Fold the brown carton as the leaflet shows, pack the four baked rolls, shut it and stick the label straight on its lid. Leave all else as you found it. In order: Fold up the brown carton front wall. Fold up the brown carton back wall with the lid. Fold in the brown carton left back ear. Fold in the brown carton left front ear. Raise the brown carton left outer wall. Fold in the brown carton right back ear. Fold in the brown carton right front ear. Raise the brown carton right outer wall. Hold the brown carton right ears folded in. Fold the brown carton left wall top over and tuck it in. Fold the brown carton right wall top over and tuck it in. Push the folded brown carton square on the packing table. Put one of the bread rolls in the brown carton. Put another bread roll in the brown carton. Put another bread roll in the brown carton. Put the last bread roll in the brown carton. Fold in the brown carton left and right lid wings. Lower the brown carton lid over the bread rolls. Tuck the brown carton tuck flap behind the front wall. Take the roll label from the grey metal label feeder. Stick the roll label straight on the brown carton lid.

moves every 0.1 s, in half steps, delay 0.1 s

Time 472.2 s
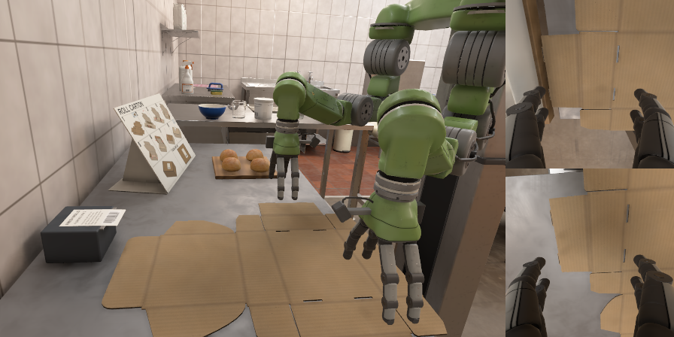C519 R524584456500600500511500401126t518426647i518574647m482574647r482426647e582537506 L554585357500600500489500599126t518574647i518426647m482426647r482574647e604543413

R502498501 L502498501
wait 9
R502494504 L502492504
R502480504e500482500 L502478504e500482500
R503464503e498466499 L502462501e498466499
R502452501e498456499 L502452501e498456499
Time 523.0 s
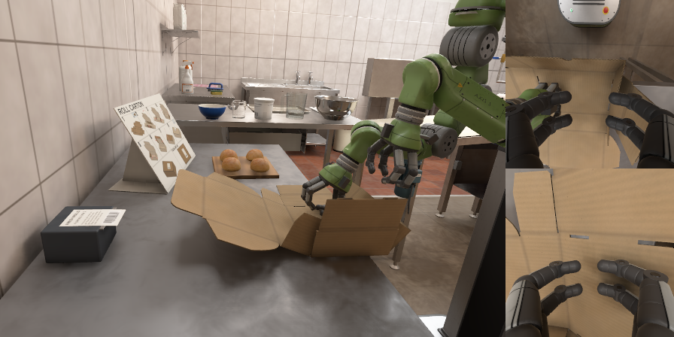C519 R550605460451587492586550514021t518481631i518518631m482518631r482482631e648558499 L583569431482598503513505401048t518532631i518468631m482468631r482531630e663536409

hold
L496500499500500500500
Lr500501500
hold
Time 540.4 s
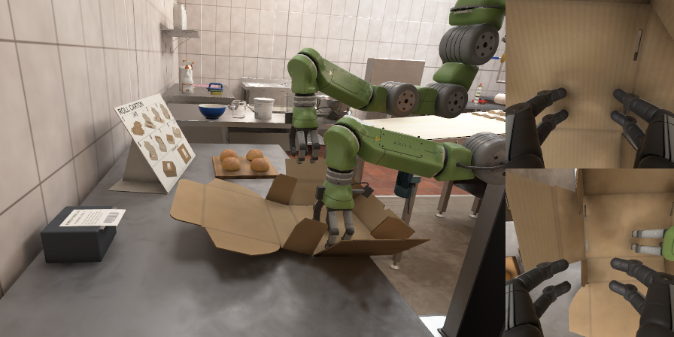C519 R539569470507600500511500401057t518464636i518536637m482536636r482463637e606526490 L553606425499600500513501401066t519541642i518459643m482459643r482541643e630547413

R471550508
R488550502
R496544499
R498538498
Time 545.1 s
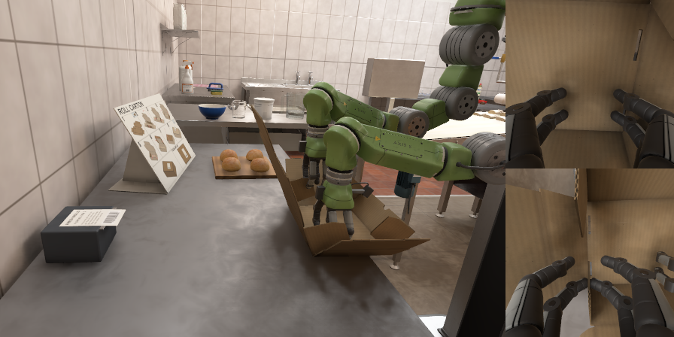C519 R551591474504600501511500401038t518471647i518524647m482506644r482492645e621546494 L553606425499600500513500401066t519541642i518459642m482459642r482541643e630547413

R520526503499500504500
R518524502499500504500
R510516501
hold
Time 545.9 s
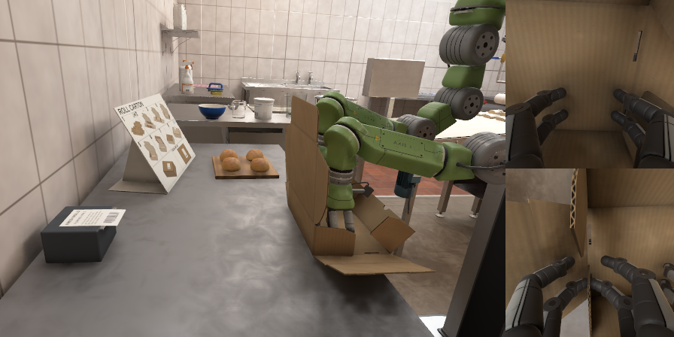C519 R556596475499600500511500401038t518471647i518524647m482505643r482492645e628551496 L554605425500600500513500401071t519542643i518455644m482458643r482543644e630546413

L536428515499500506500t499516501i500488500m500484501r500514500
L562436520498500512500t500517500i500489499m500483500r500513499
L583446525498502516500t500518500i500488499m500482500r500513499
L597454529498502518500t500511501i500488500m500485500r500512500
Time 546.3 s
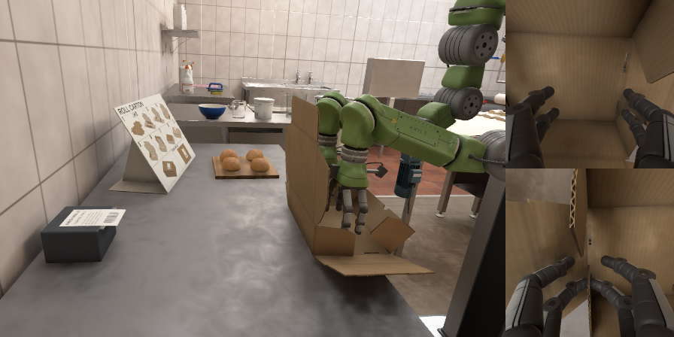C519 R556596475499600500511500401038t518471647i518524647m482505643r482491645e628551496 L560593428496600500513500401102t518557647i518439647m482444647r482560647e639545414

L601458532497502520500r500508500
L601466530498502518500t500504500m500497500
R502504500 L602476526498502514500t500503499e592508474
L600490523499500508500e581506468
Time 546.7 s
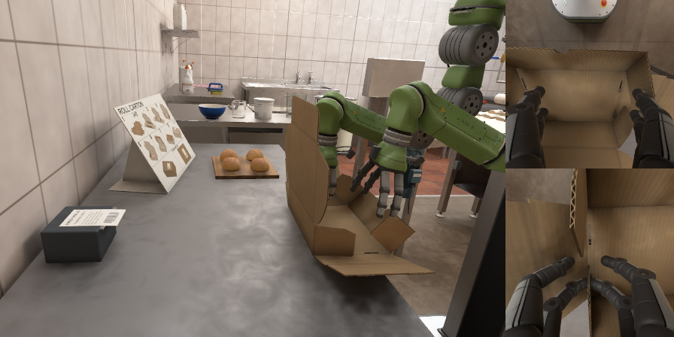C519 R556596475500600500511500401038t518471647i518524647m482505643r482491645e628551496 L582583435480598498511500401126t518572647i518425647m482426647r482574647e663548410

L598502521e571500463
L592514518e564496460
L585526515e554498457
L557542510
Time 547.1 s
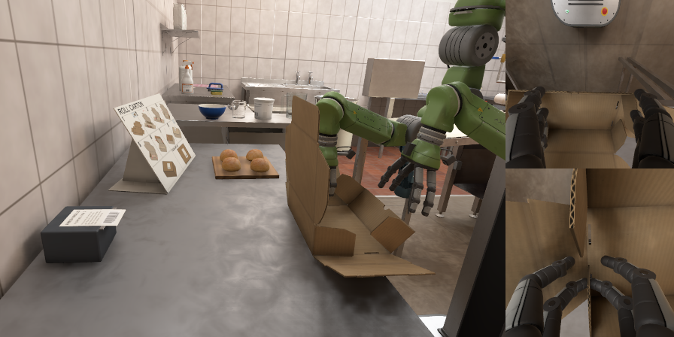C519 R556596475499600500511500401038t518471647i518524647m482505643r482491645e628551496 L602582439475597497511500401126t518574646i518425647m482426647r482574647e679548402

L530554504
L512560502
L502556502
L486536500
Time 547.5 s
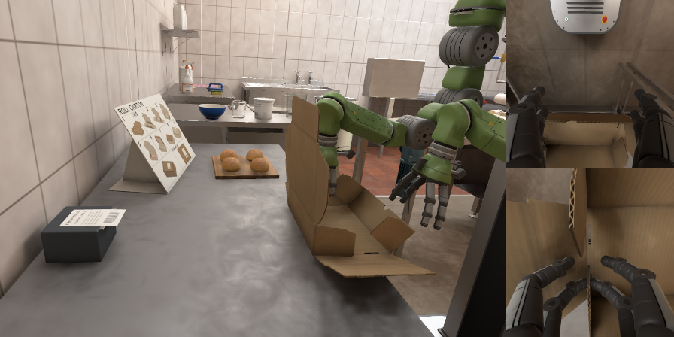C519 R556596475499600500511500401038t518471647i518524647m482505643r482491645e628551496 L610591440476597497511500401126t518574646i518425647m482426647r482574647e685551397

L470512496
L462496495
L460488497
L462486497
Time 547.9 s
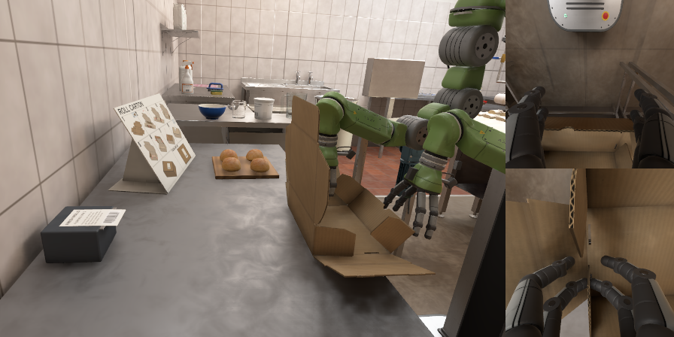C519 R556596475499600500511500401038t518471647i518524647m482505643r482491645e628551496 L605598440476597497511500401126t518574646i518426647m482426647r482574647e682553400

L464486495500500502500
L466490496
L470492496
L472494498
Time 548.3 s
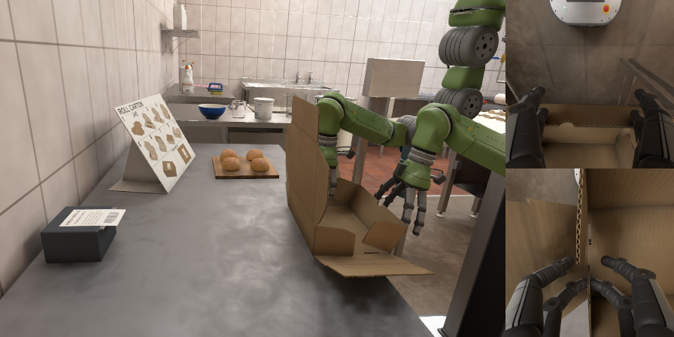C519 R556596475499600500511500401038t518471647i518524647m482505643r482491645e628551496 L597595439476597498511500401126t518574646i518426647m482426647r482574647e677553404

L472496498
L482496498
Lr500499500
hold
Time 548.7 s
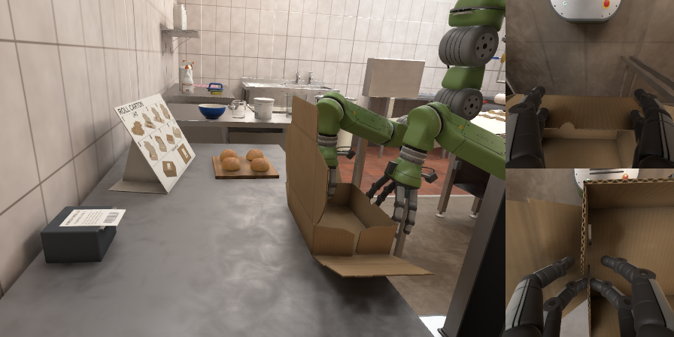C519 R556597475499600500511500401038t518471647i518524647m482505643r482491645e628551496 L591594438476597498511500401126t518574646i518426647m482426647r482574647e673553406

hold
Rt500515501i500490500m500492497
Rt500519498i500488498m500489495 Lr500501500
Rt500520497i500487498m500487494
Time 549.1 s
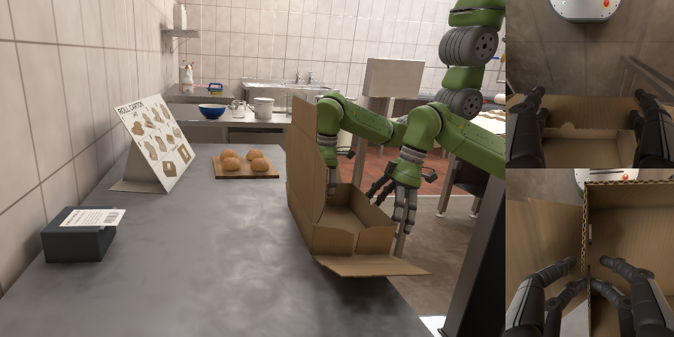C519 R556597475499600500511500401033t518474647i518523647m482505643r482491645e628551496 L591594438476597497511500401126t518574646i518426647m482426647r482573647e673553406

Rt500517496i500487497m500486493
Rt500511497i500488497m500485492
Rt500507498i500489497
Rt500510496i500486495
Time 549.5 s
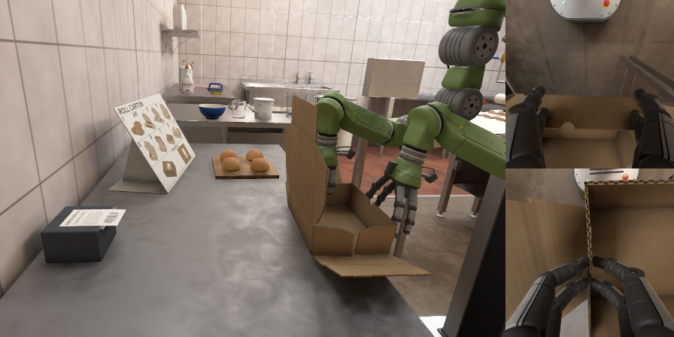C519 R556596475499600500511500401000t518495645i518510645m482505643r482491645e628551496 L591594438476597497511500401126t518574646i518426647m482426647r482574647e673553406

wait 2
Rt500506496m500493498 Lt500493501i500506500m500505500r500494500
Rt500509493m500490495 Lt500488501i500512500m500511500r500488500
Rt500512491m500487494 Lt500488500m500512500r500489500
Rt500515490m500486493 Lt500491499i500510499m500511500r500490499
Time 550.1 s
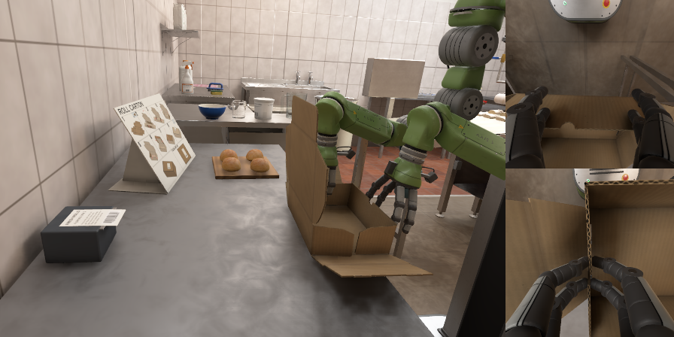C519 R556596475499600500511500401000t518495645i518509645m482506644r482492645e628551496 L591594438476597497511500401120t518568647i518432647m482431647r482568647e673553406

Rt500517490m500485492 Lt500494499i500510499m500511499r500489499
Lt500495500i500511500m500512500r500489500
Lt500495500i500512500m500512500r500488500
Lt500494500i500512498m500513498r500488497
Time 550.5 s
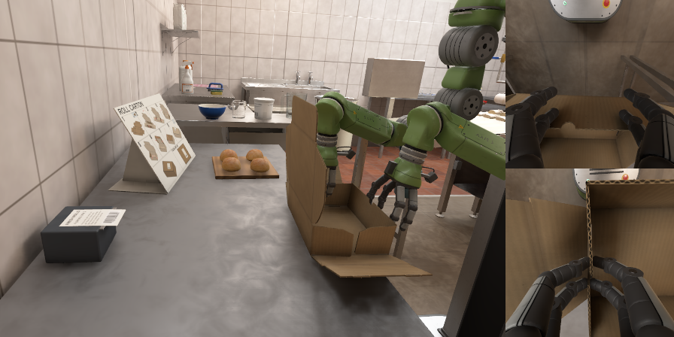C519 R556597475499600500511500401000t518496643i518510646m482505643r482491645e628551496 L591594438476597497511500401096t518557647i518445647m482445646r482554646e673553406

Lt500493500i500510496m500511496r500490496
Lt500492500i500505497m500506498
Lt500491499i500502498m500503498
Lt500495498i500501500r500499500
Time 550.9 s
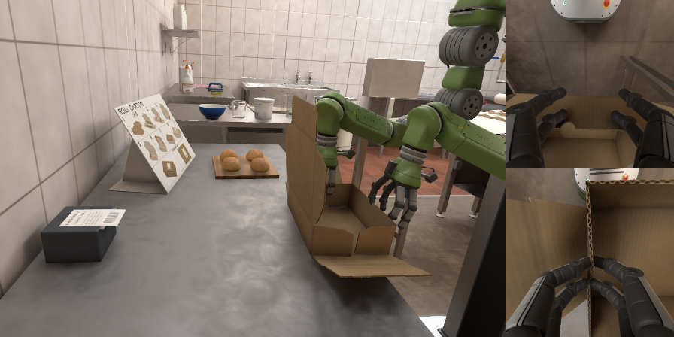C519 R556597475499600500511500401000t518497643i518510646m482505643r482491645e628551496 L591594438476597497511500401075t518549647i518458644m482458643r482541643e673553406

Lt500496500i500512497m500513497r500488498
Lt500484499i500526494m500526494r500475494
L506484501t500478498i500530491m500530492r500470491
L514458500t500501497i500490502m500489502r500511502
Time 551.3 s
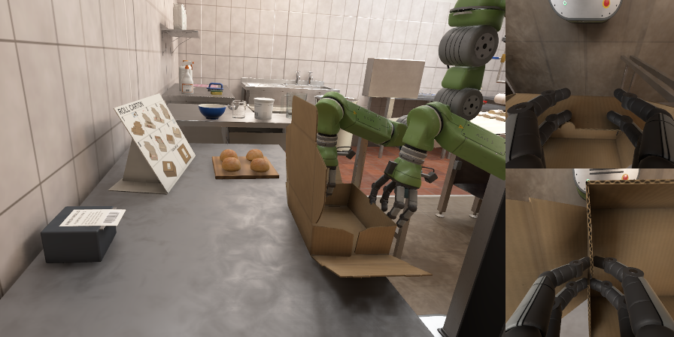C519 R556597475499600500511500401000t518497643i518510646m482505643r482491645e628551496 L591594438476597497511500401054t518540646i518469641m482470641r482530641e673553406

R504506501 L515438490
R504512501 L512428473i500477505
R506516499 L502426452
R506520499502498498500 L489428430e493476505
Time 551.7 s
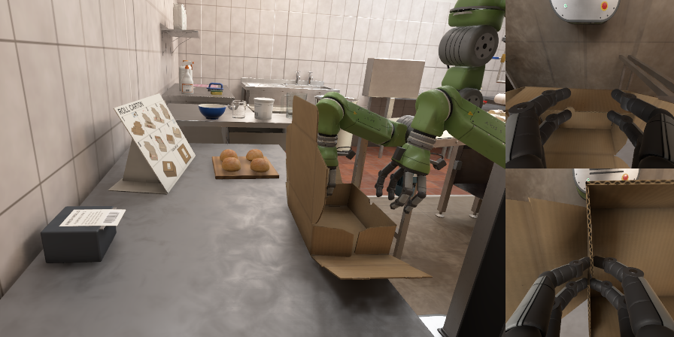C519 R556597475499600500511500401000t518497643i518510646m482505643r482491645e628552496 L594582435475597498511500401061t518539643i518463643m482462643r482538643e674549406

R506522501 L475440414500500498500e483480508
L464458408500500498500e471486508
L458478408503500496500e459492505
R506516503 L452494409503500496500
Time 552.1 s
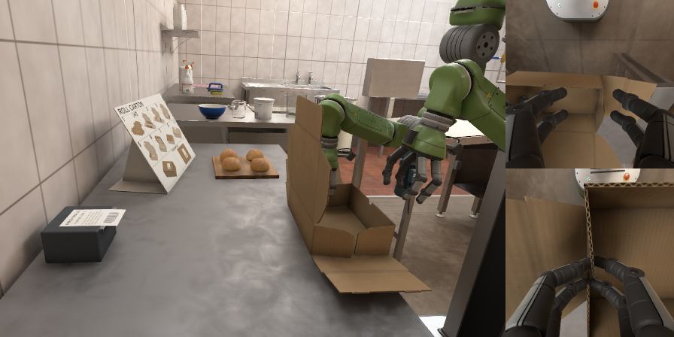C519 R556598474499600501511501401000t518498643i518511646m482504642r482491645e629551496 L589570418476597499511501401065t518540643i518459643m482459643r482541643e671544407

L449502411504500497500
L449504411504500497500
L449504411503500496500
L449504411503500496500
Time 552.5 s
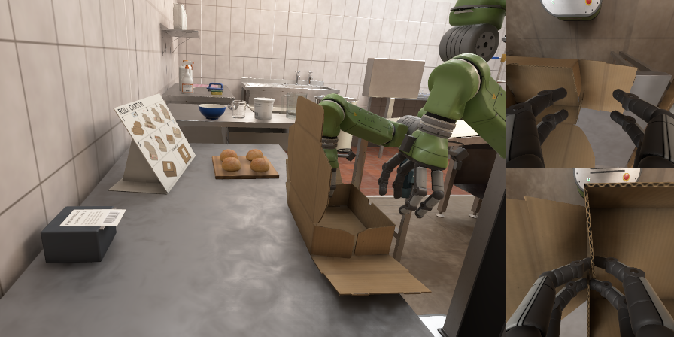C519 R556598474499600500511501401000t518498642i518512646m482504642r482491645e629552496 L579569399480598503511505401065t518540643i518459643m482459643r482541643e659543405

L461502430503500496500
L482500467
hold
hold
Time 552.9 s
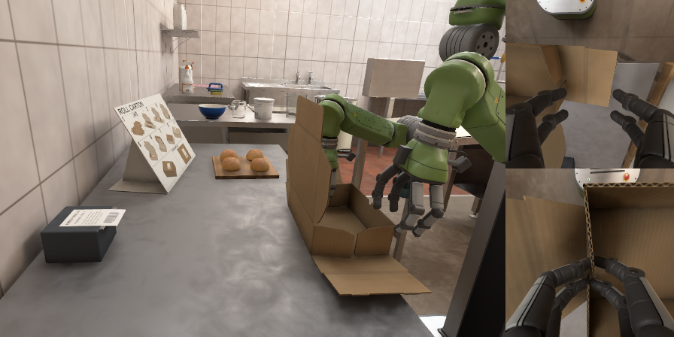C519 R556598474499600501511501401000t518498642i518512646m482504642r482491645e629552496 L571570384483598506510507401065t518540643i518459643m482459643r482541643e649540400

hold
hold
hold
hold
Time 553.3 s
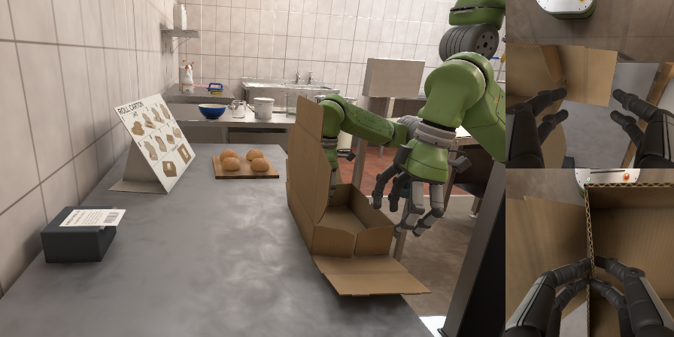C519 R556598474499600500511501401000t517499642i518512646m482504642r482491645e629552496 L571570384482598505511507401065t518540643i518459643m482459643r482541643e649541400

L501498504
hold
hold
hold
L486518532497510510500t500496494i500505493m500505493r500496493
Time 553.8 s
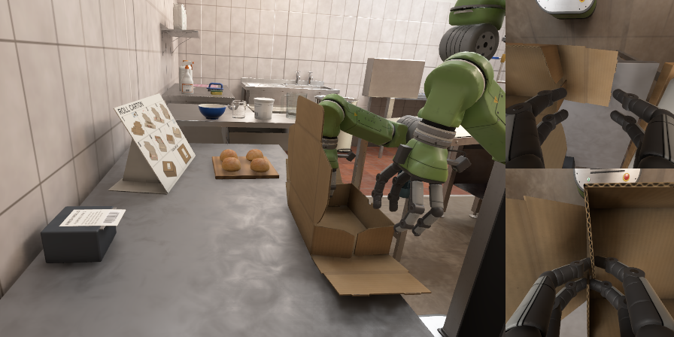C519 R556598474499600501511501401000t517499642i518512646m482504642r482491645e629552496 L571570385482598505511507401065t518540643i518459643m482459643r482541643e649541400

L469536565494520517500t500496493
L465542580491524521500t500496494i500504493m500504493r500496493
L465540580491524523500t500498496i500504493m500504493r500496493
L466544576493522521500t500499498r500496494
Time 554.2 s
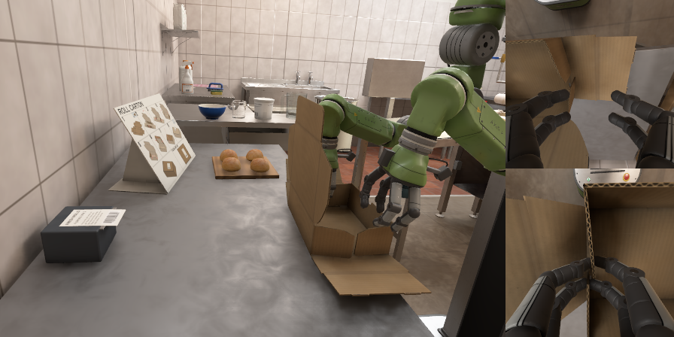C519 R556598474499600501511501401000t517499642i518512646m482504642r482491645e629552496 L565576395473596503499503400056t518536636i518464636m482465636r482536636e651548404

L467546568493520519500t500499498r500497496
L474548543496514514500t500498498
L482552518t500497497
L485554504t500497502i500506498m500506498r500494499
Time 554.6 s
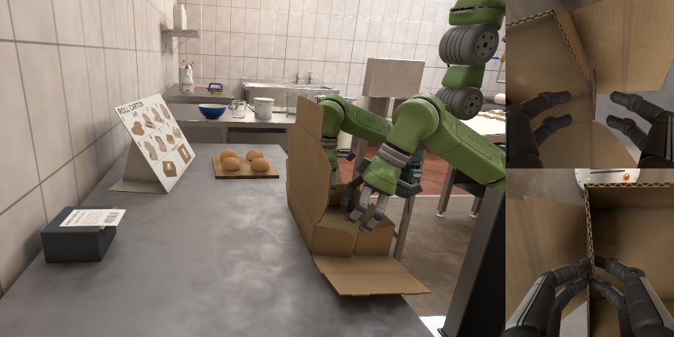C519 R556598475499600500511501401000t517499642i518512646m482504642r482491645e629552496 L558586409461592503484497401051t518534633i518468631m482468631r482532631e654555407

L488554500500500502500t500501501i500500499m500500499r500501500
L488552498t500499500i500501500m500501500r500499500
L490548503502498500500t500500497i500497501m500497501r500503501
L491530525508480499500t500499497
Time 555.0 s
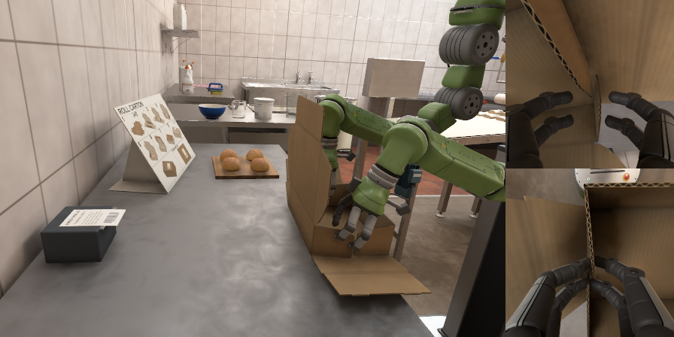C519 R556598474499600501511501401000t517499642i518512646m482504642r482491645e629552496 L555597409461592503484497401047t518533634i518470630m482470630r482530630e654558407

L490510547516464500500
L490498559524468499500
L488494559530480500500
L483492552530488500500
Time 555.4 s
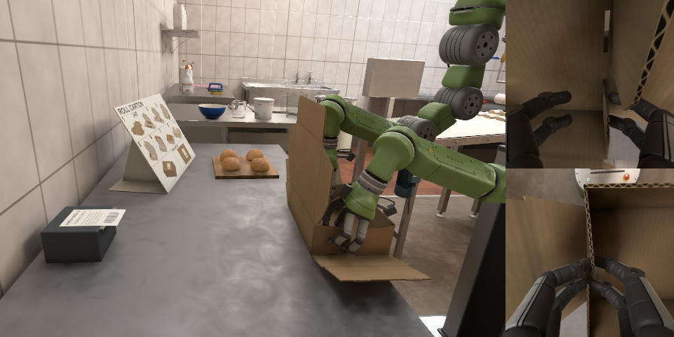C519 R556598474499600501511501401000t517499642i518512646m482504642r482491645e629552496 L552601417460592506503508400048t518532631i518468631m482468631r482532631e653558408

R506512503500500498500 L478492545528496500500r500499499
L472492541526502501500
L476492529520504503500
L500488498500500500500
